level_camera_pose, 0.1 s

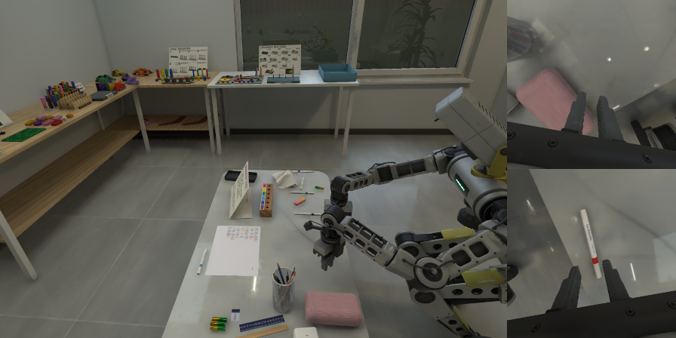R 328 845 990, 0 100 0, -98 0 20, 33. L 229 794 724, 0 100 0, 80 0 61, 18. Base. Camera 919, -2 49 87, 100 4 0
R582711497500600500402500520033 L557699431500600500580500561018 B500500500

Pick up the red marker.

R582712497
